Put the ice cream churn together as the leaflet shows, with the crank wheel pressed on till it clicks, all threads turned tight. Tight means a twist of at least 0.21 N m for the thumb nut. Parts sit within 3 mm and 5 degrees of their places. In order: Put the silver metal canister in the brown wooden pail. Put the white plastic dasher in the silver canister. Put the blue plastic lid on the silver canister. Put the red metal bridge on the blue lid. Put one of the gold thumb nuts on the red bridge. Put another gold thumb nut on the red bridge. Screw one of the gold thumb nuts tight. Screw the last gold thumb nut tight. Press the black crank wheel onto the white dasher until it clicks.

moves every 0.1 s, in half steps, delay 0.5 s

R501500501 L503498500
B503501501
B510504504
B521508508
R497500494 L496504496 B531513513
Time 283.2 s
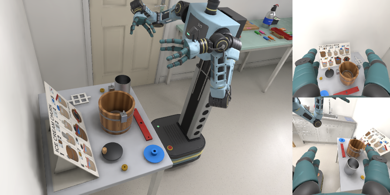C542 R520649552520536409405484473112t519434631i519566631m481566631r481434631e552669651 L541618443404525487486499599112t519566631i519434631m481434631r481566631e619676448

B540517516
B546519519
B551521521
B555523522
B556524523
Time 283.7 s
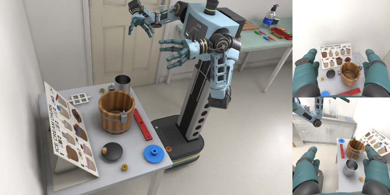C542 R516648547521536409406483471112t519434631i519566631m481566631r481434631e548669647 L539617439404524485484500599112t519566631i519434631m481434631r481566631e617676445

B555523523
B552522522
B548520519
B541517517
B533513514
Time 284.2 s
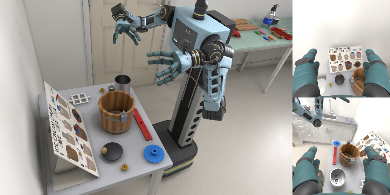C542 R496649517528536411408484464112t519434631i519566631m481566631r481434631e522669622 L526618411406525478477500597112t519566631i519434631m481434631r481566631e606676425

B524509510
B514505505
hold
L505496507
hold
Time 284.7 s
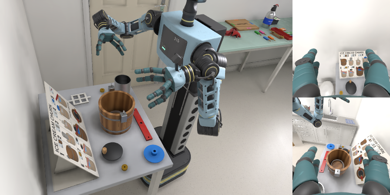C542 R479649487535536414411484457112t519434631i519566631m481566631r481434631e496669593 L518619384408525471470499595112t519566631i519434631m481434631r481566631e595676403

hold
hold
hold
hold
hold
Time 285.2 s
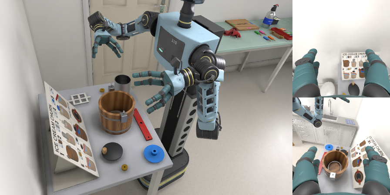C542 R477648483536536414412484456112t519434631i519566631m481566631r481434631e490669586 L517618380408525470469499595112t519566631i519434631m481434631r481566631e593676398

R500502503505504497500t500503500i500497500m500497500r500503500 L502490510499500498500t500497500i500504500m500504500r500496500
R491510501513508494500t500505500i500495500m500495500r500505500 L499480520498502494500t500494502i500509503m500509503r500491503
R480520499525516487500 L496462539498504490500t500477505i500536505m500536505r500464505
R470530499538524481500t500504500i500496500m500496500r500504500 L493442559497508485500t500492502i500512503m500512503r500488503
R458540500549536476500t500505501i500492502m500492502r500508502 L490424580493510480500t500480502i500531501m500531501r500469501e479368422
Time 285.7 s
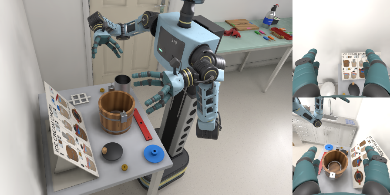C542 R476649482536536414412484456112t519434631i519566631m481566631r481434631e490669586 L516618379408525470469499595112t519566631i519434631m481434631r481566631e593676398

R451548500556546473500t500522503i500467503m500467503r500533503 L489416593493512476500t500512496i500482495m500482495r500518495e497330419
R447554501558554474500t500507501i500489502m500489502r500511502 L492424601492512471500e504316433
R445556502559560476500t500519500i500470499m500470499r500530499 L494442602494512470500e497330458
R445556502556564478500t500488497i500517496m500517496r500483496 L495468604495514472500e486360480
R444554500552568480500 L491494606495516472500
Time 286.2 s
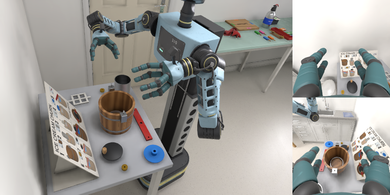C542 R473652482531547417407498463104t519440631i519560631m481560631r481440631e488665587 L515612386409530472471503596079t519551635i519455636m481455636r481545636e590669392

R444556497547572484500t500485498 L488524608495518472500e470420502
R444556497544576489500i500511498m500511498r500489498 L486548612495520472500e469432507
R446556496540580494500 L487566614495522472500e465448510
R449554497536580499500 L488576616498524472500e452460514
R452552497529578504500 L487580617498524472500e435470519
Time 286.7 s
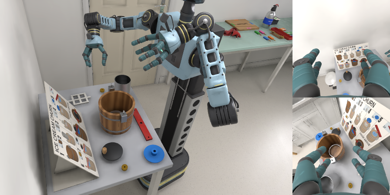C542 R461665482513574434403523507074t519451633i519542634m481542634r481458634e480657584 L513600407415547477481513597107t519562631i519439631m481439631r481561631e588634379

R456548497523570506500 L487582617498524472500e424476524
R463542496517560507500 L485582618498524472500e421472531
R471534496513548508500 L488582618498526472500e420476536
R480524499510536508500 L488582618499526474500e415486543
R489514498506524505500 L488584618502528474500e409500552
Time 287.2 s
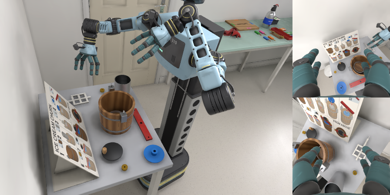C542 R448677482489590459425519563101t519441631i519559631m481559631r481441631e474657574 L510611430423562485497520598108t519562631i519438631m481438631r481562631e580620381

R496508501 L488584618502528474500e409510554
L487584617503528476500
L487586614501528477500
R503498500 L489588613502526479500
L490592607503526480500
